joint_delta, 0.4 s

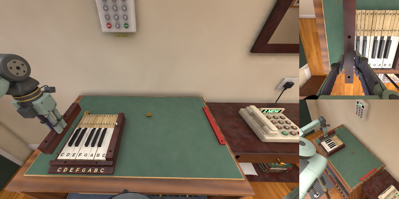R joints -80 106 73 104 70 101 -4, 643 192 145, 0 -1 -100, -41 -91 0, 27. Torso joints 617. Base. Camera 234 -34 516, 71 -31 -64, -40 -92 0

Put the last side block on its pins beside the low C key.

R501487520513516487495473 B500500500
